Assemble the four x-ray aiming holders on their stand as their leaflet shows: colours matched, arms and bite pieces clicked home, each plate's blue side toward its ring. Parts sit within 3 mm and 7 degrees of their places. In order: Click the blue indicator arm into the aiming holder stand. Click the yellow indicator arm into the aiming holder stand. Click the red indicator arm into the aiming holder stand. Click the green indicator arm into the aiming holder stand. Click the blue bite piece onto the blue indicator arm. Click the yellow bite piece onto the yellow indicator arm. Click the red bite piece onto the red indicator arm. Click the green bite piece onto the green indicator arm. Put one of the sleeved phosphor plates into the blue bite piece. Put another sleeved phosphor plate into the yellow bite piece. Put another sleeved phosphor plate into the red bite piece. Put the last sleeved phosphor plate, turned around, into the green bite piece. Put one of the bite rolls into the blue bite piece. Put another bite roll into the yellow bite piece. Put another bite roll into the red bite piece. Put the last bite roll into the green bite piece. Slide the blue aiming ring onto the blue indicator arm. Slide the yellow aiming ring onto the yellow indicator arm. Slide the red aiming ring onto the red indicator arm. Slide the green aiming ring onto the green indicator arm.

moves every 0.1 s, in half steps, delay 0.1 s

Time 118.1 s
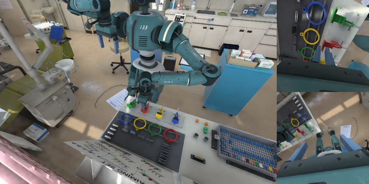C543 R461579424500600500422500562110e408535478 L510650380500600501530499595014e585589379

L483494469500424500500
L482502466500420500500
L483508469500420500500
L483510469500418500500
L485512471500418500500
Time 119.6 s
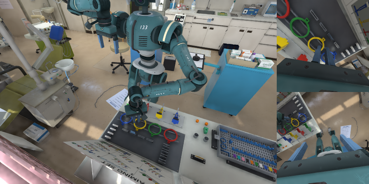C543 R461579424500600500422500562110e408535478 L498656358501600501405501468014e570597376

L486524474500422500500
L486526474500428500500
L489522479500440500500
L494518484498456500500
L496514491498472500500
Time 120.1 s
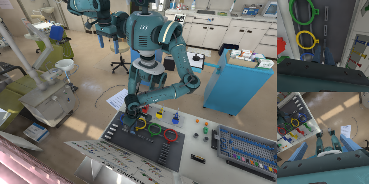C543 R461579424500600500422500562110e408535478 L494662351501600501446501416014e564602377

L497508495500484500500
L497504497
L499502498500498500500
hold
hold
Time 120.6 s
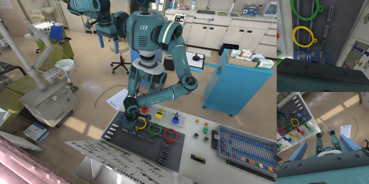C543 R461579424500600500422500562110e408535478 L493665350501600501460501408014e562603377

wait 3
L500510500
L500522500
L500526500
L500524500
hold
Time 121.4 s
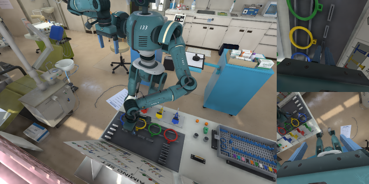C543 R461579424500600500422500562110e408535478 L493669350501600501460501409014e562605378

L500506502
hold
L500500500500500502486
hold
hold
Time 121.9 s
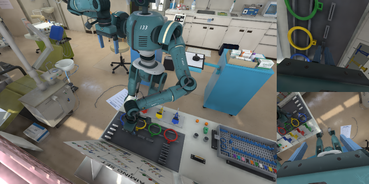C543 R461579424500600500422500562110e408535478 L493670350500600501460501409008e562605378

hold
hold
hold
L500486500
L500468500500502500500e506482493
L500450502498516500500e507474489
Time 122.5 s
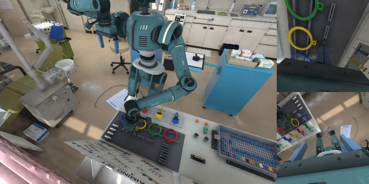C543 R461579424500600500422500562110e408535478 L493669350500600501460501409000e562605378

L500438508499534498500e507472489
L498426518500554498500e507470489
L496418526501572496500e505466489
L493418535501584496500e501466488
L492420541501590496500e495468488
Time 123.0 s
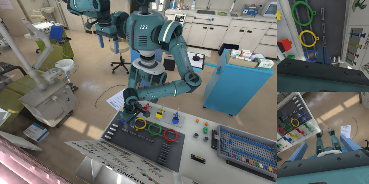C543 R461579424500600500422500562110e408535478 L493652353502600500428501430000e564597375

L491426543501590494500e492470490
L491432543501590494500e488472491
L490440547503592495500e488472491
L492444549504592493500e488470491
L490448555504592493500e484460490
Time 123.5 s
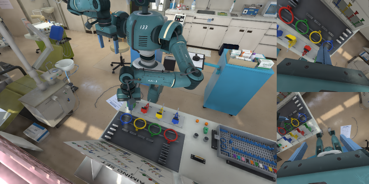C543 R461579424500600500422500562110e408535478 L491632365504600498400505507000e563589373

L487454559503590495500e484448490
L489466561505588495500e479456493
L489482561506584493500e477460494
L489508559506582493500e478482497
L491530553506580493500e478502498
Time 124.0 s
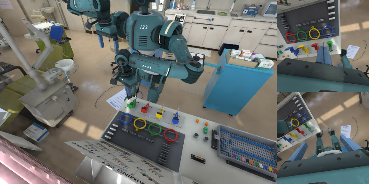C543 R461579425500600500422500562110e408535478 L489622380508600497438508578000e558578370

L493556544508582494500
L494572532508582494500
L497578522508578494500
L499574514505568495500
L499560506503550497500
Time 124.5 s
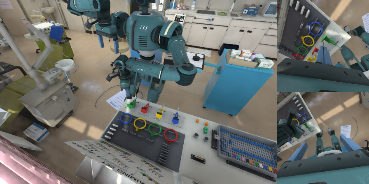C543 R461579424500600500422500562110e408535478 L487637391511599496509503600000e553583371

L500546502502534499500
L500530500502522499500
L500518500502512499500
L498508500500506500500
L500504500
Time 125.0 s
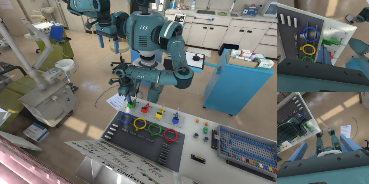C543 R461579424500600500422500562110e408535478 L487648392512599496539499592000e552588372

hold
hold
hold
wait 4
L497502495500502500500
L494506492
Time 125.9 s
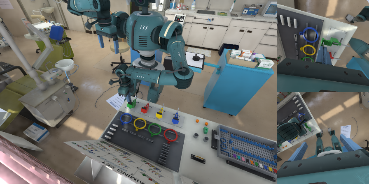C543 R461579424500600500422500562110e408535478 L487649392512599495540500592000e552588372

L495508495
L499508498
L498506500
L498504501
L498506501
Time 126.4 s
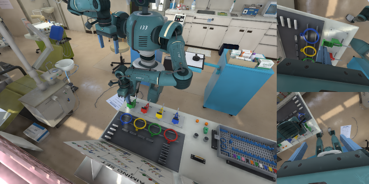C543 R461579425500600500422500562110e408535478 L486650391512599495540500591000e551588372

L498508500501500502500
L500510498504500507500
L502512499505500514500
L505512497506500516500
L505510497505500514500
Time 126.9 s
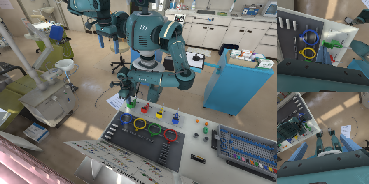C543 R461579424500600500422500562110e408535478 L486653391506600498540499592000e554590372

L502508499502500509500
L500506500501500502514
hold
L500502500
hold
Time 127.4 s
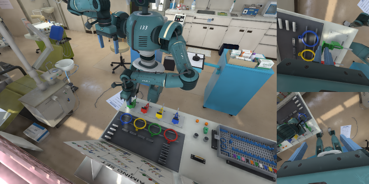C543 R461579424500600500422500562110e408535478 L487654391501600501540499591014e559591372

hold
hold
L498486500
L497474497500496500500
L492468490500484500500
L486472480500470500500e491482496
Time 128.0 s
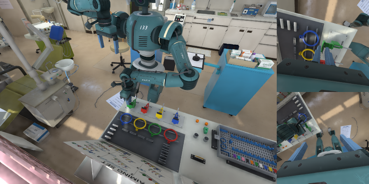C543 R461579424500600500422500562110e408535478 L486652390501600501539499592014e559590372

L479486470500458500500
L472504462500450500535
L468520457500438500500
L464528454500428500500
L464532454500422500500
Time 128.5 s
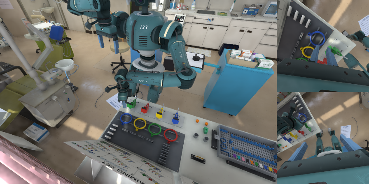C543 R461579424500600500422500562110e408535478 L480650382501600501499499600028e554589372

L468534455498422501500
L468536457498422501500
L470538457500422502500e465518508
L469540459500428500500e465516510
L472540462498438500500e464520512
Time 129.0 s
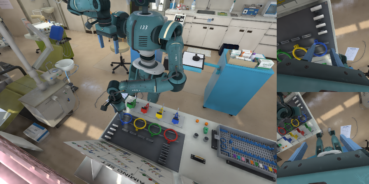C543 R461579424500600500422500562110e408535478 L471659370500600501433500574049e545595374

L478536472498454501500e473516510
L486526480500468502500
L493518488500480500500
L494512492500490500500
L497506497500496500500
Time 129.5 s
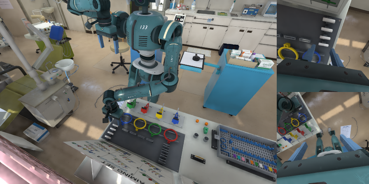C543 R461579424500600500422500562110e408535478 L466668364501600501409500542049e538598376

L499502498
hold
hold
hold
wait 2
L500508500
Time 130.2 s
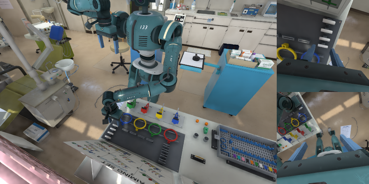C543 R461579424500600500422500562110e408535478 L465668363501600501409500541049e537599377

L500518500
L500524502
L500524502
L500524500
L500520500
